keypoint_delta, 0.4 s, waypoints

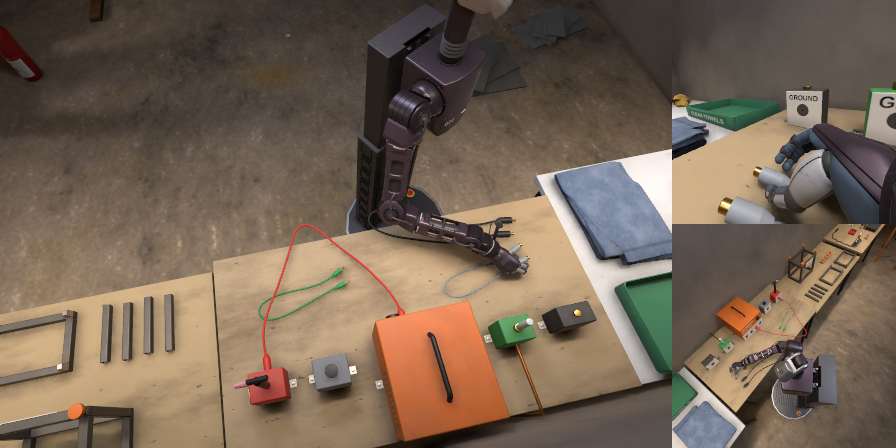R 561 1252 465, 71 68 19, 42 -19 -89, 25, tips 13 21 104, 20 58 105, 6 58 105, -8 34 55, -18 32 50. Base. Camera 2123, -3 90 44, 100 3 0

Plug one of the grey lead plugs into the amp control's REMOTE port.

R502508502504498487494503510t500506500i500493500m500492500r500500501l500500500 B500500500
